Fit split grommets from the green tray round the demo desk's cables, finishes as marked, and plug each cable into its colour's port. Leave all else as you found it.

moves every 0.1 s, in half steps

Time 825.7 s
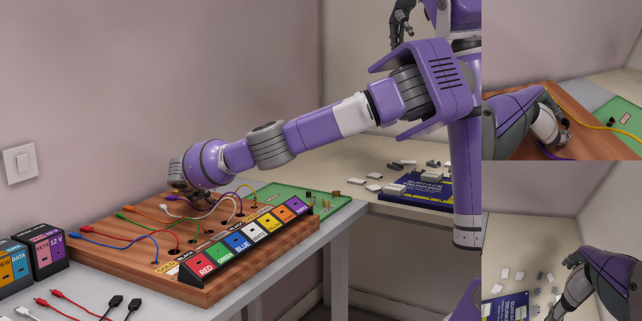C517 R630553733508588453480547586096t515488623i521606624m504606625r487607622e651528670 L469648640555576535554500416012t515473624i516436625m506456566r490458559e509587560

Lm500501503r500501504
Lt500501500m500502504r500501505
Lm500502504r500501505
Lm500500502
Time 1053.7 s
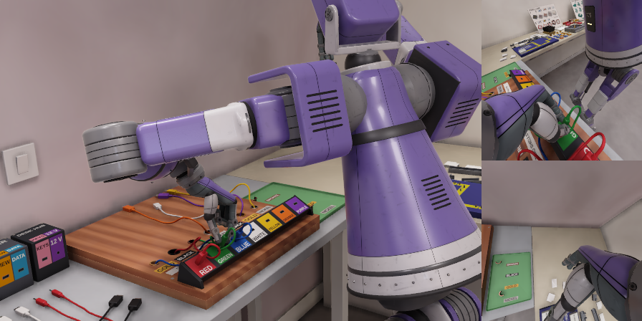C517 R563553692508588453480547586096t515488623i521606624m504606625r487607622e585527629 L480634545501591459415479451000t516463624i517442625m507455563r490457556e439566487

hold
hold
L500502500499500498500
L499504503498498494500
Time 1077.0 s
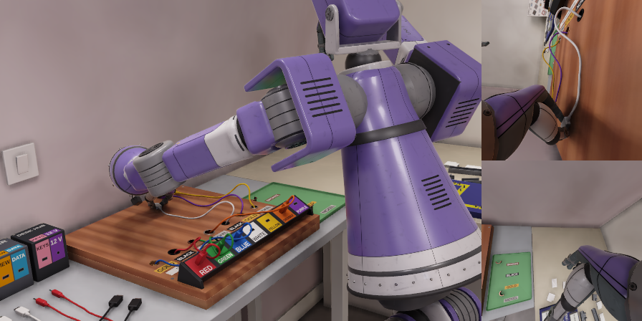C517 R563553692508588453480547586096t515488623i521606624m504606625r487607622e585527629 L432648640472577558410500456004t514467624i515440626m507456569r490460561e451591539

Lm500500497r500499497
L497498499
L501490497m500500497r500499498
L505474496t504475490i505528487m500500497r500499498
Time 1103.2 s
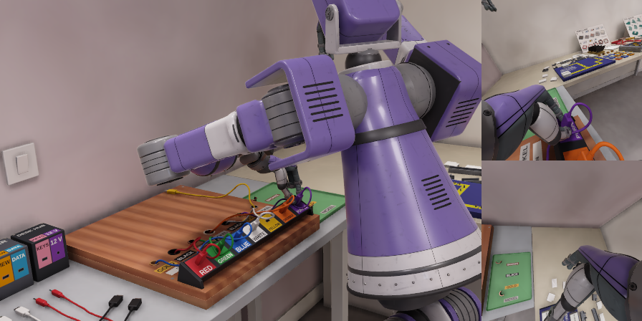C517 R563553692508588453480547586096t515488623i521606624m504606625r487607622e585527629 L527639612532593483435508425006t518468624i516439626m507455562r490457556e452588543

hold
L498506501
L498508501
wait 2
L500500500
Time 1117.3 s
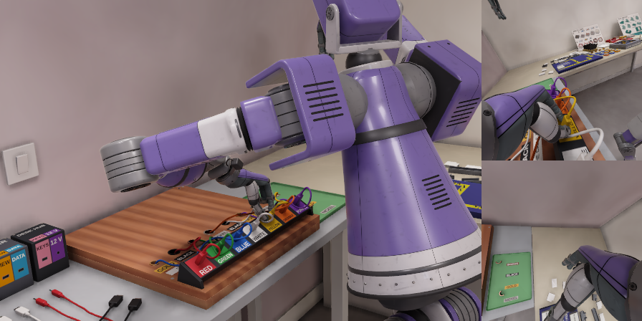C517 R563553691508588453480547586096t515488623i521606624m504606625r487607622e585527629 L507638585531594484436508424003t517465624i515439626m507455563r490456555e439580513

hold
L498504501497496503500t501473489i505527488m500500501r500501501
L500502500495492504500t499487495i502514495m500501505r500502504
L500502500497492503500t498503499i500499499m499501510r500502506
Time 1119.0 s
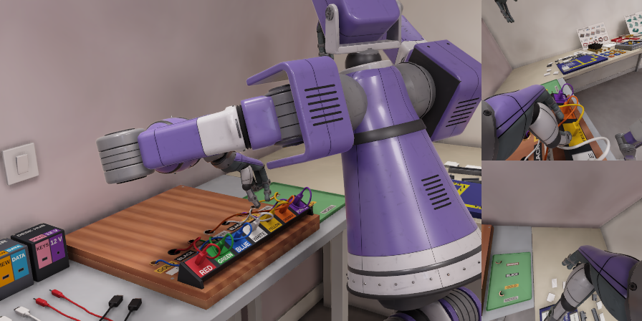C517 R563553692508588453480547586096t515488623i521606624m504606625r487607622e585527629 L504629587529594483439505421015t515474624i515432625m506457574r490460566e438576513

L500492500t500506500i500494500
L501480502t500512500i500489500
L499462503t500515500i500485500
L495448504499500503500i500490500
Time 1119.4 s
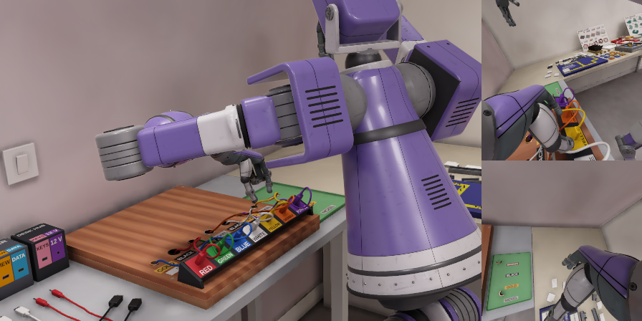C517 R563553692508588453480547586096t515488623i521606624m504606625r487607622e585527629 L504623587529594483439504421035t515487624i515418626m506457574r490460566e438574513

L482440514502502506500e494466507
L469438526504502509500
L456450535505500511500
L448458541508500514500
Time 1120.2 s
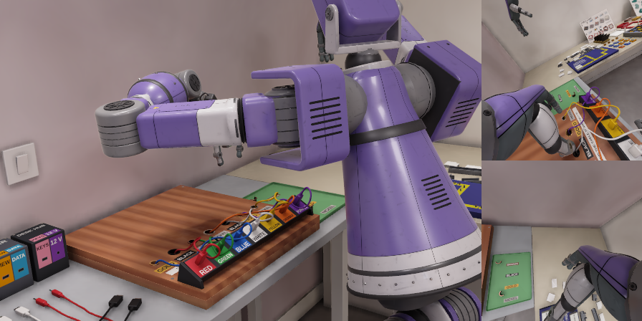C517 R563553692508588453480547586096t515488623i521606624m504606625r487607622e585527629 L484604602511599491438500422039t515491624i515416625m506457574r490460566e437564519

L469480524506500508500
L482488514502500506500
L492494508
hold
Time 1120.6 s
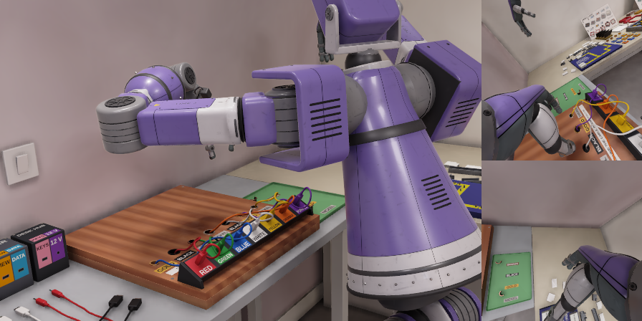C517 R563553692508588453480547586096t515488623i521606624m504606625r487607622e585527629 L481601605508599493438500422039t515491624i515416625m506457574r490460566e438563521

hold
hold
hold
hold
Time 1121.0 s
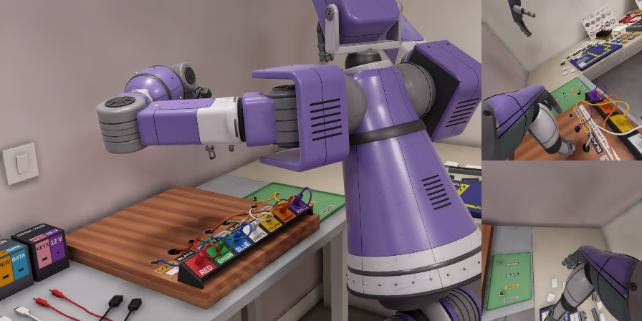C517 R563553692508588453480547586096t515488623i521606624m504606625r487607622e585527629 L481601605508599493438500422039t515491624i515416625m506457574r490460566e438563521

hold
hold
hold
hold
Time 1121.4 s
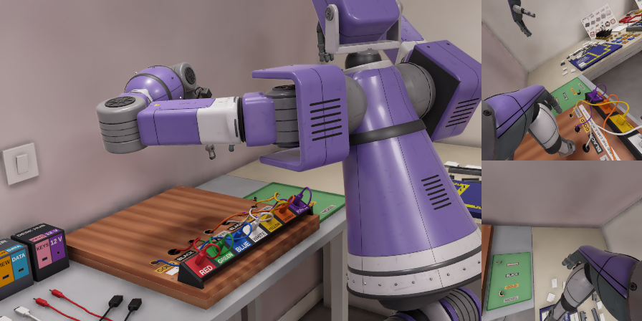C517 R563553692508588453480547586096t515488623i521606624m504606625r487607622e585527629 L481601605508599493438500422039t515491624i515416625m506457574r490460566e438563521

done
